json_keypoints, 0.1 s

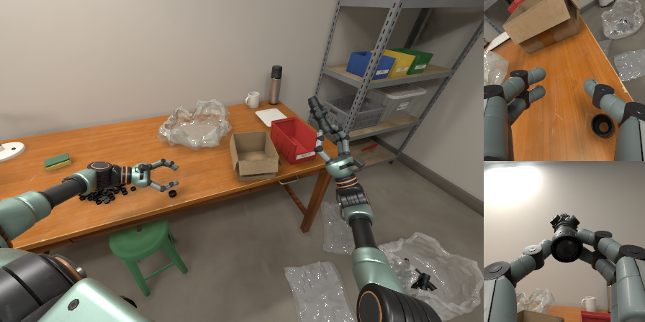R 718 19 1049, 42 60 68, 76 -65 9, 25, tips 0 -20 144, 12 22 146, -12 21 146. L 512 508 840, 70 -60 -38, -70 -51 -49, 44, tips 0 31 146, 12 -29 147, -12 -30 146. Head 25 40. Camera 131 38 1373, 69 32 -65, 42 -91 0
{"right": {"points": [667.5, -53.0, 967.1, 701.4, 33.0, 1046.9, 735.3, 4.1, 1051.0], "thumb": [0.0, -20.4, 144.0], "index": [11.5, 21.8, 146.4], "middle": [-11.5, 20.9, 146.0]}, "left": {"points": [428.1, 580.3, 885.5, 490.0, 491.7, 824.4, 534.8, 524.0, 855.9], "thumb": [0.0, 31.1, 145.6], "index": [11.5, -29.1, 146.8], "middle": [-11.5, -29.9, 146.3]}, "head": [0.435, 0.699]}

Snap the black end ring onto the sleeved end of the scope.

{"right": {"points": [667.6, -52.9, 967.0, 707.1, 28.2, 1047.5, 729.9, 8.8, 1050.3], "thumb": [0.0, 12.1, 126.3], "index": [11.5, -8.2, 133.4], "middle": [-11.5, -7.0, 134.1]}, "left": {"points": [406.7, 605.8, 869.2, 457.1, 511.6, 806.0, 506.6, 545.0, 827.5], "thumb": [0.0, 30.8, 145.5], "index": [11.5, -29.4, 146.9], "middle": [-11.5, -30.9, 146.2]}}
